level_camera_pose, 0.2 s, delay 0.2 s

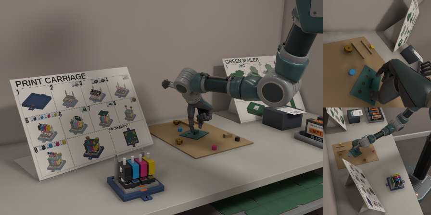R 138 406 1217, 0 100 0, 61 0 80, 25, tips 15 19 124, 15 74 125, 7 44 75, -10 41 66, -21 39 60. Base. Camera 445, 0 26 97, 100 -1 0
R534601554500600500561500580025t500500500i500500500m500500500r500500500l500500500 B500500500

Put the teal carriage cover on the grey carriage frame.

R535601555500600500559500581024
